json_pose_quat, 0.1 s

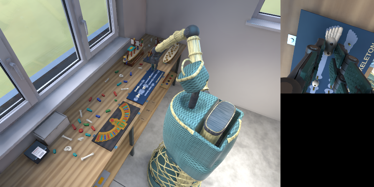R 724 -517 56, 1 1 -100, -98 -22 -1, 20. Base. Camera -178 785 1348, 44 -52 -73, -76 -65 1
{"arm": {"position": [0.724, -0.517, 0.056], "rotation": [0.006, -0.781, 0.624, -0.001], "gripper": 0.020}, "base": [0.000, 0.000, 0.000]}

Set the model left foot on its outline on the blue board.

{"arm": {"position": [0.724, -0.517, 0.053], "gripper": 0.016}}
